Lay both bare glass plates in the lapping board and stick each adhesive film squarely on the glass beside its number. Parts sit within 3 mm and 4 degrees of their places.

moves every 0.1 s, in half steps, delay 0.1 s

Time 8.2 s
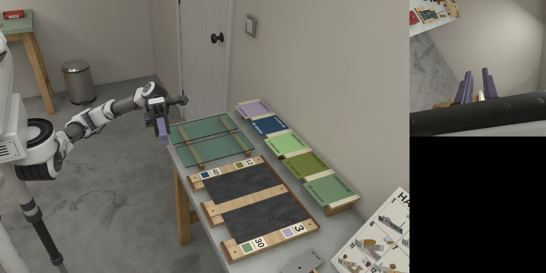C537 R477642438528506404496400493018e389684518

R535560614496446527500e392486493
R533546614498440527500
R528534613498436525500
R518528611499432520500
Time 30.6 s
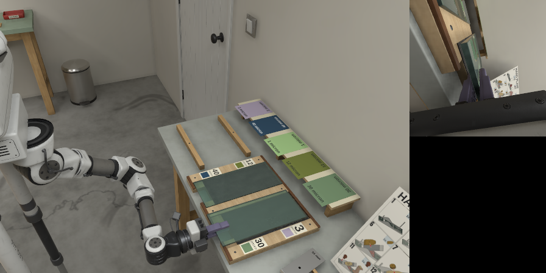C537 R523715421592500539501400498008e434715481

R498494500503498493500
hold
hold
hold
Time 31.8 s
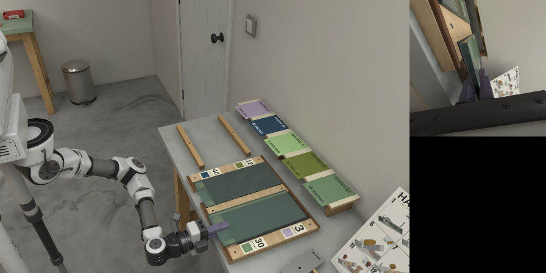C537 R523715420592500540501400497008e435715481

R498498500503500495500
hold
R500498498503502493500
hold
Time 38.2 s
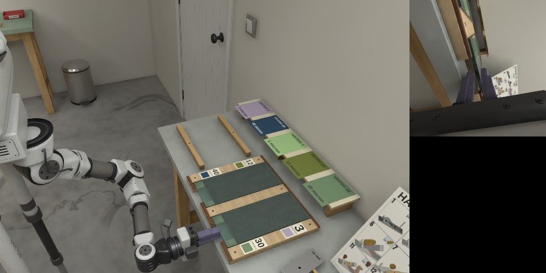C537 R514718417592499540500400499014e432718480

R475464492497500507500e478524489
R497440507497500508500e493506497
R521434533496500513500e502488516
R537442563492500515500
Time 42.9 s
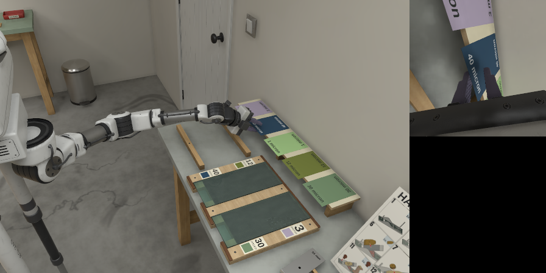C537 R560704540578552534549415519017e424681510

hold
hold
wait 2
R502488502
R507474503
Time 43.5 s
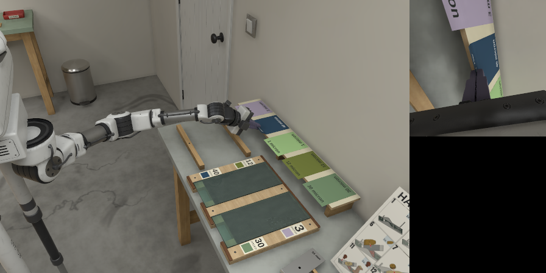C537 R560704540578552534548415519000e424681510

R513460506
R520462509
R520460509
R517456508
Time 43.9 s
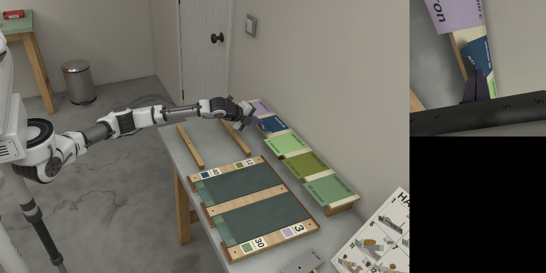C537 R562698541578553534549415519000e427677509

R517458508
R517462508
R513456506
R509454505
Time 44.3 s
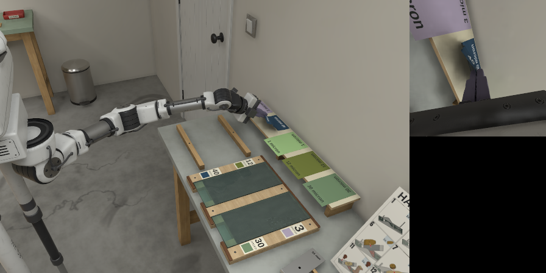C537 R566690542578552533549415520000e431672508

R507446505
R504438501
R504444499e506462499
R502458500
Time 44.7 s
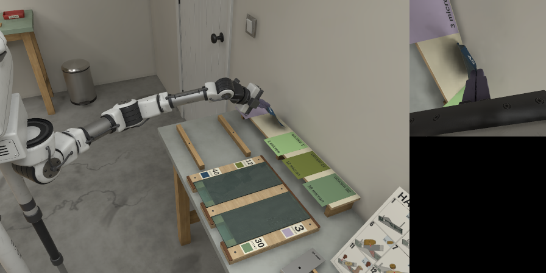C537 R567679543578552534548415520000e434666507

R500476502
hold
hold
R500500500
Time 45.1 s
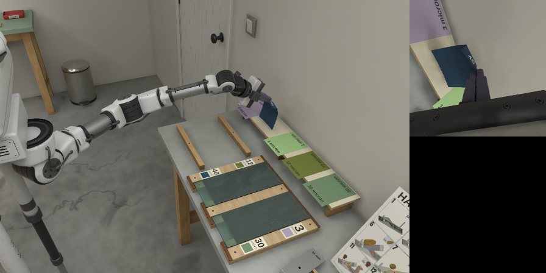C537 R568673543578552534548415520000e435662507

hold
hold
R497500494
R492500487
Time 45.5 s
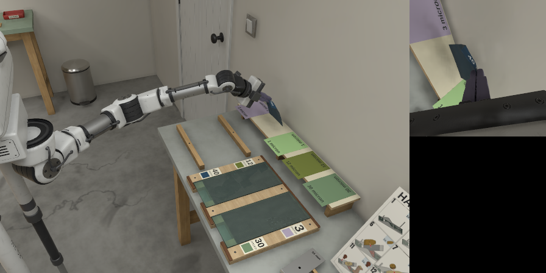C537 R568673543578552534548415520000e435662507

R486502472498502502500
R480502456497502505500
R469500438497500507500
R460500421497500508500
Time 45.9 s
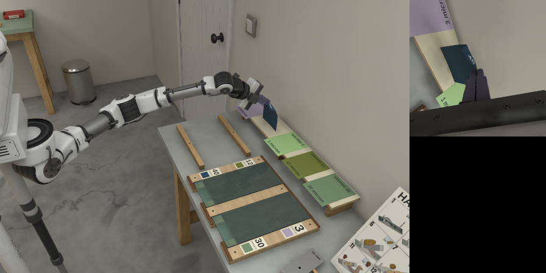C537 R565673538578554533550416520000e432663509

R454504408497500508500
R453506402495500511500e475500512
R453512398495500511500e485498508
R454514393495500511500e491494505
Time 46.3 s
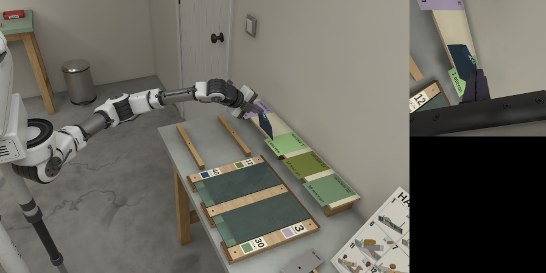C537 R556674520575559532554419522000e426664512

R454524393495500511500
R456524393496500513500
R458530393496500513500
R463530396495500511500
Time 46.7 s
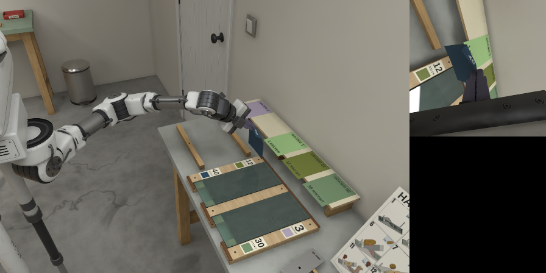C537 R547677498570565530560424524000e424664513

R464534406495500511500
R464534418495500509500e515504492
R466534434497500507500
R467532450499500504500
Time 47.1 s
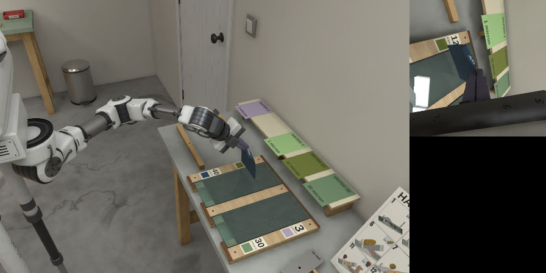C537 R539684478566570528565429527000e428665511

R465526465
R460520473
R454512478
R450506479
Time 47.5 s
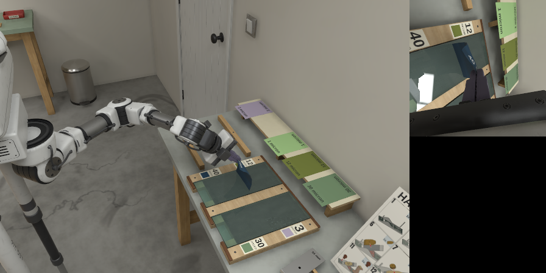C537 R531689470565571528566430527000e427668511

R450508479
R453514481e479504509
R459518482
R466520487
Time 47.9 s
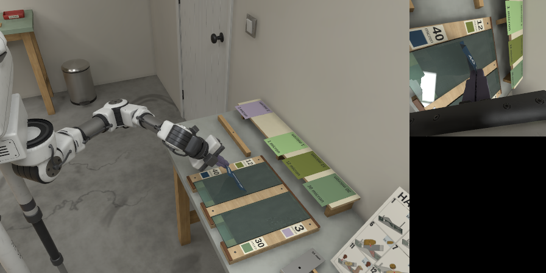C537 R521691466565571528566430527000e422670513

R474522488
R481518493
R487512494
R492508497
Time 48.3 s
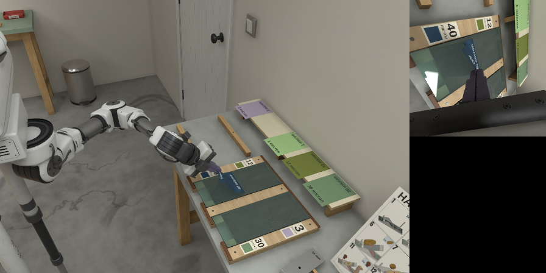C537 R515695463565571528566430527000e419672514

hold
hold
hold
R496504499
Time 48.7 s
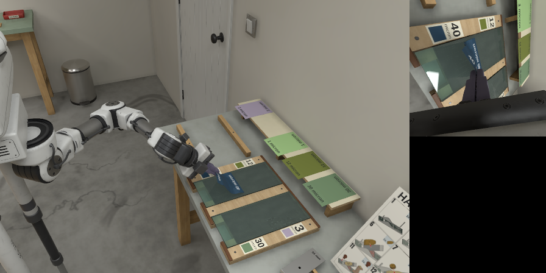C537 R514696463564571528566430527000e419673514

R490508497
R487514496
R489518495
R489524495
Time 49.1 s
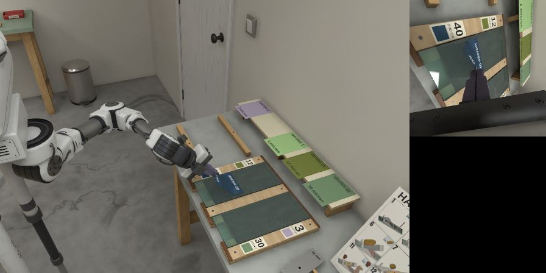C537 R513698462565571528566430527000e418674514

R489528495
R487532496
R487536494
R487536494
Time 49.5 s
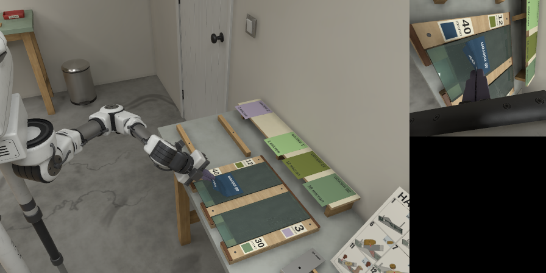C537 R510703461564571528566430527000e416677514

R489534495
R492522497
hold
hold
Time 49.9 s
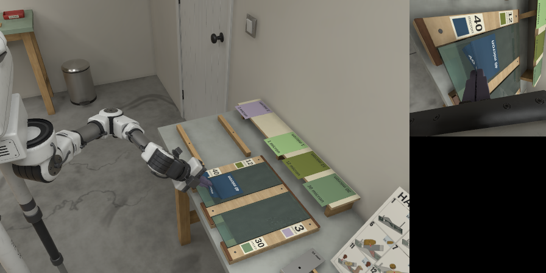C537 R508710460564571528566430527000e414681514

hold
R502500500500500500540
R500500500500500500540
R500500500500500500540
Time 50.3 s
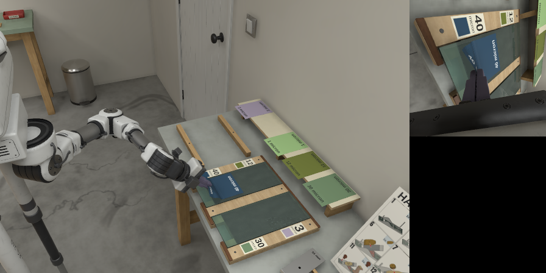C537 R508710460564571528566430527000e414681514

R500500500500500500540
R500500500500500500540
hold
hold
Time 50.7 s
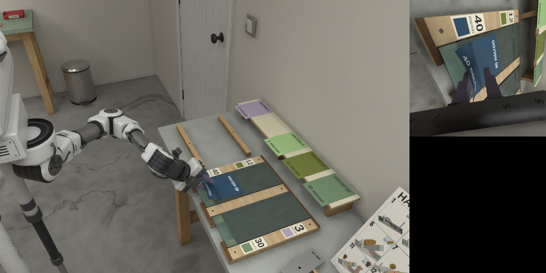C537 R508710460564571528566430527031e414681514

hold
R498500500
R496500499
R491502495
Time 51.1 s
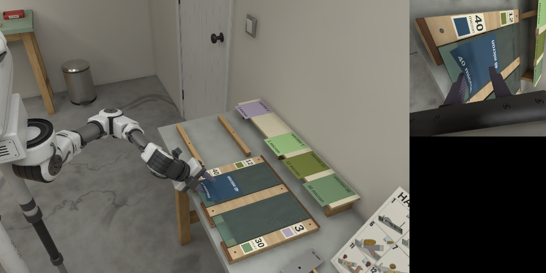C537 R508710460564571528566430527042e414681514

R489502495
R485498494
R478494491
R485488492e500490502
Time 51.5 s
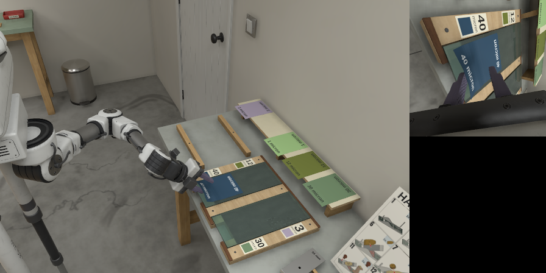C537 R506710459564571528566430527042e413681514

R506484501e508484501
R532488512
R552504521
R548516521
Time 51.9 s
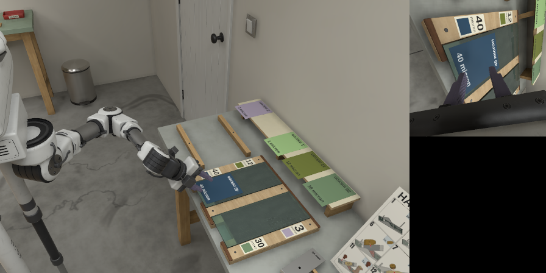C537 R506707459564571528566430527042e414679514

R528522512
R508520503
R500514500
hold
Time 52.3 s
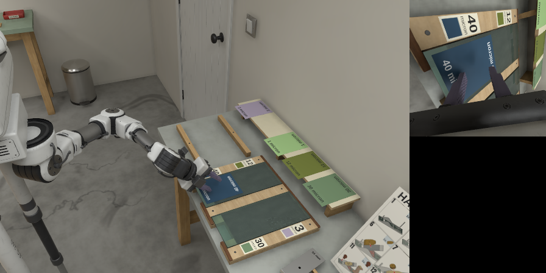C537 R513711462564571528566430527042e416681513

R500504500
hold
hold
R504484501
R515464504
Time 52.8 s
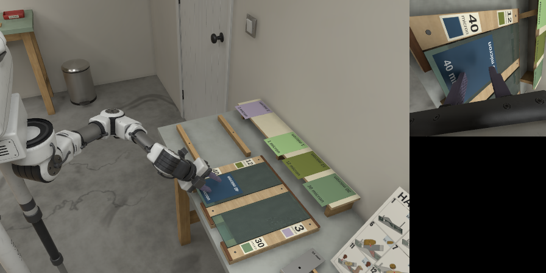C537 R513711462565571528566430527042e416681513

R538450499500500498500
R563450491501500496500
R588466481503500492500e571474472
R601486471505500489500e577482463
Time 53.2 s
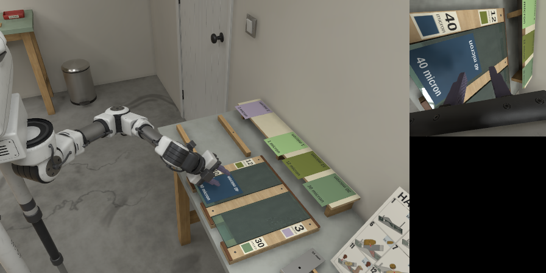C537 R523702461566570528565428527042e422677511

R607496468505500489500e577490457
R607498468505500489500
R607496468505500489500
R606498466505500489500
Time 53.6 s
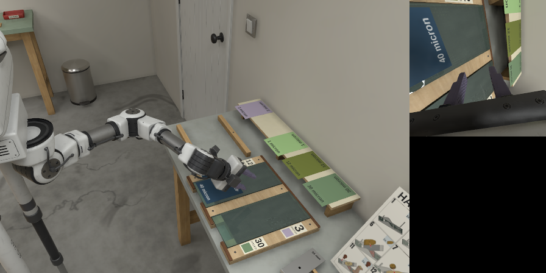C537 R544701455570564530559423525042e438674503

R606496466504502487500
R607498468504502487500e564490436
R607496468505500489500
R607498468505500489500
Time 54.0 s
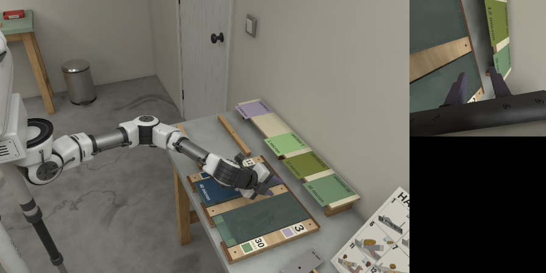C537 R567700448575558532554418522042e452673490

R602504477505500489500
R591512489503500492500
R569518500
R545518506
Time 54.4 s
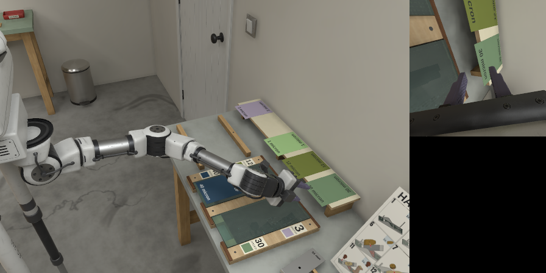C537 R586701444578553533549415520042e463672474

R521512507
hold
R500502502502500498500
hold
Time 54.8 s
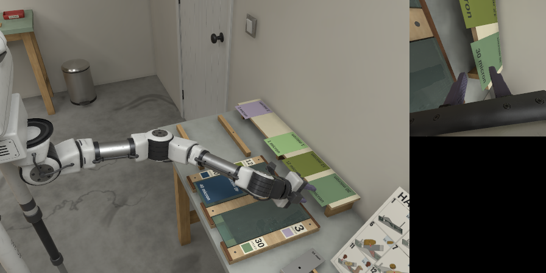C537 R590703445578552533548415520042e465673470

hold
hold
R513500506
R528500510e511486480
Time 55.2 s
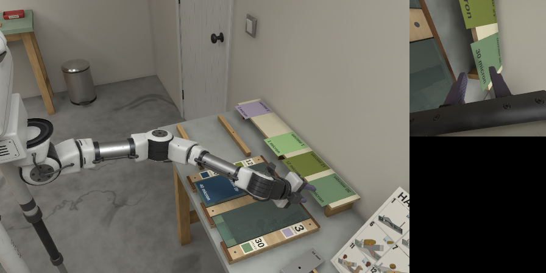C537 R591703445579552534548414519042e465673470

R534500513
R530498512
R520502509
R510502503500502500500
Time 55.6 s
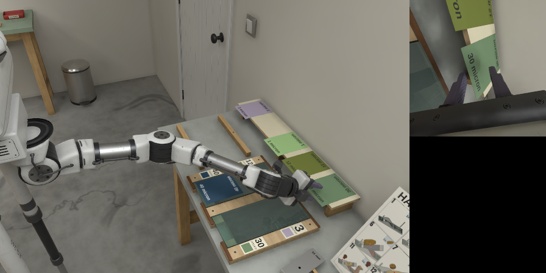C537 R597703448579552534548414520042e468671465

R504502501
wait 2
R500500500500500500460
R500500500500500500460
R500500500500500500460
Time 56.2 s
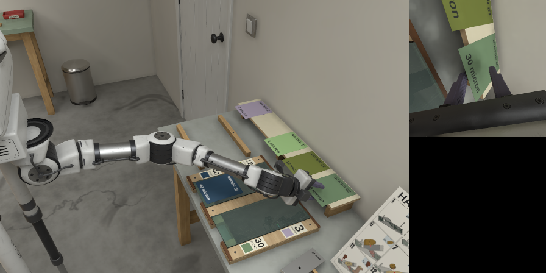C537 R598704448579552533548414519042e468671464

hold
R500500500500500500469
hold
hold
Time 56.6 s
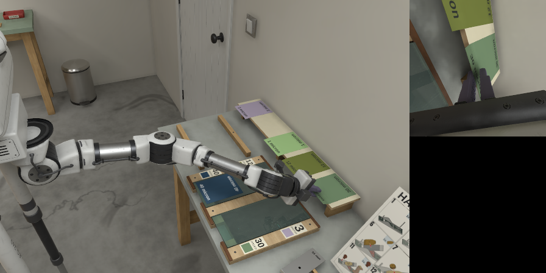C537 R598704448579552533548414519002e468671464

hold
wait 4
R502488502
R507474503
R513462506
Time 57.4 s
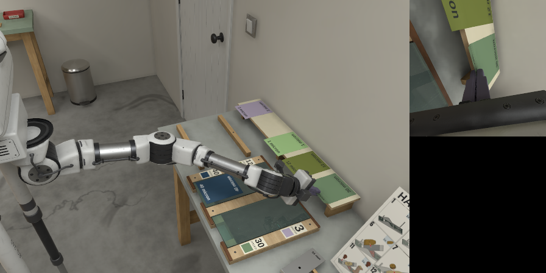C537 R598703448579552533548415519000e468671464

R519460507
R520460509
R517456508
R517458508
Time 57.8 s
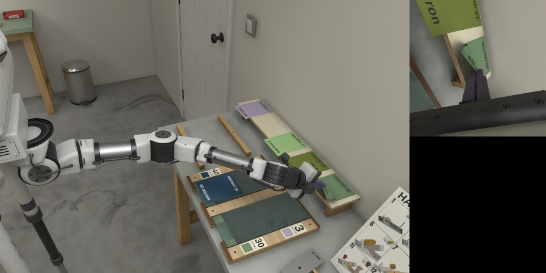C537 R601696450579552533548415519000e470667461

R517462508
R513458506
R511454505
R507444503
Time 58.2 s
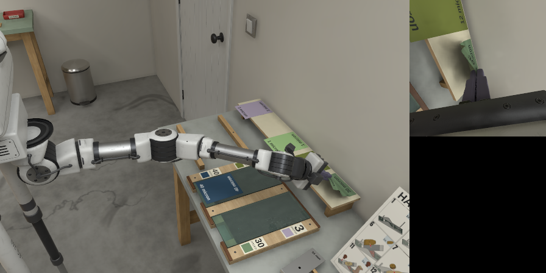C537 R605687451579552533548415519000e472662457

R502438502
R502444502
R504458501
R502476502
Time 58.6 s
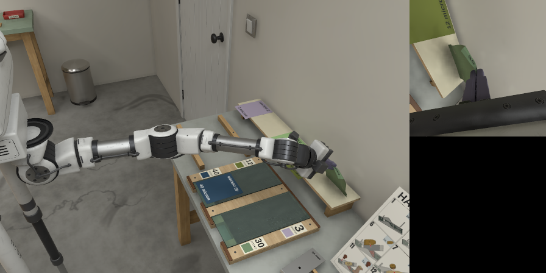C537 R606676452579552533548415519000e472656454

R500492500
hold
R500500500
hold
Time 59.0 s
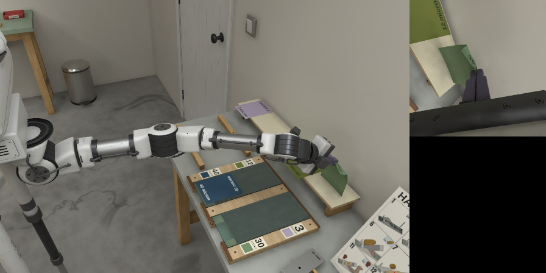C537 R606673452579552533548415519000e473655453

hold
R496500499
R489500495498500502500
R475500492e493498533
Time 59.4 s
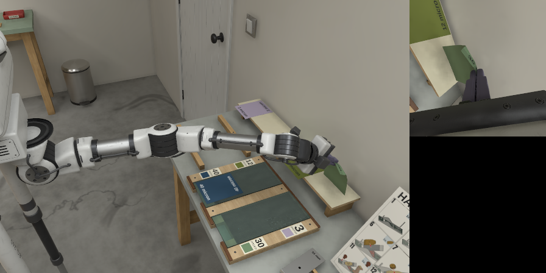C537 R606673452579552533548414519000e472655454

R462500487499500504500e483496549
R443502482497500507500
R430502476495500509500
R417508472495500511500
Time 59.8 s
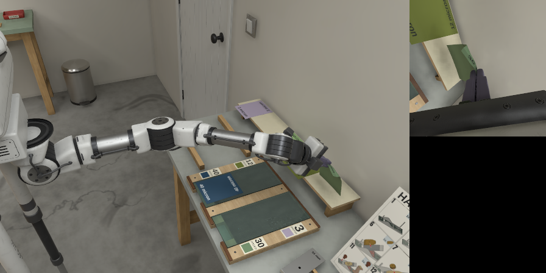C537 R598673449577554533550416521000e470655463

R411510468496500513500
R406518467496500513500e475506550
R406522465494500513500e478508544
R408528465494500515500e477512538
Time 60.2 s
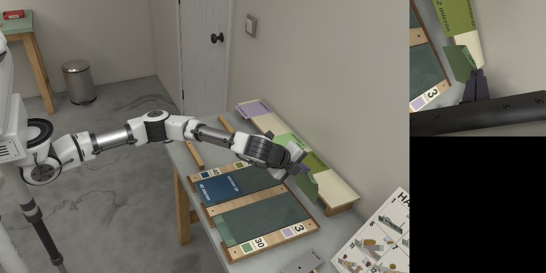C537 R580675443573561531556421523000e464657475

R410532467494500515500e480514531
R417538470496500513500
R426540474495500511500
R438542479497500508500
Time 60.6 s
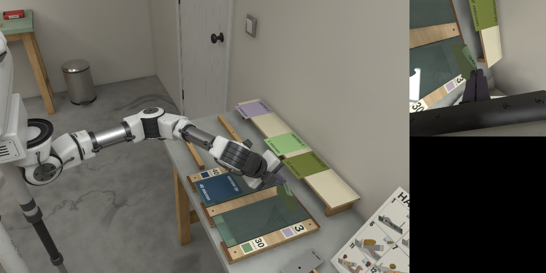C537 R562681436568568528563427526000e460659482

R447536483
R451528485
R455518484498500502500
R453510483e492502511
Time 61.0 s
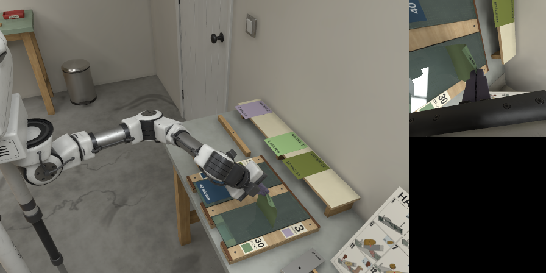C537 R550688432565571527566429527000e457664486

R450508479
R450508479
R452514479
R459520482
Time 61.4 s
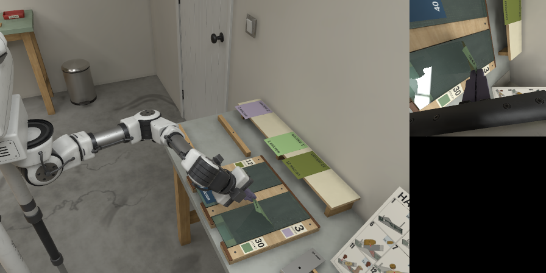C537 R540690428565571527566430527000e455666488

R465522485
R474520490
R481516493
R487512496
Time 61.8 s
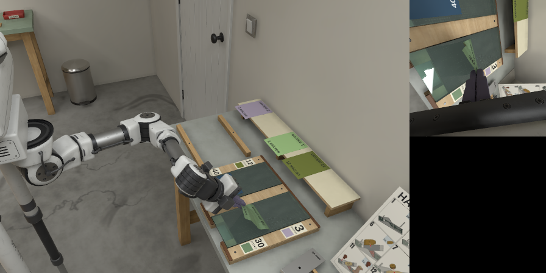C537 R533694425565571527566430527000e454669489

R492508497
hold
R500502500
hold
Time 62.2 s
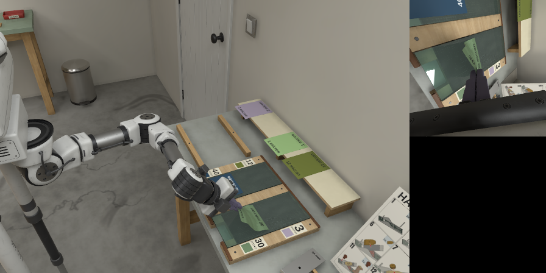C537 R530696424565572527566430527000e454670489

hold
hold
R496504499
R492510497
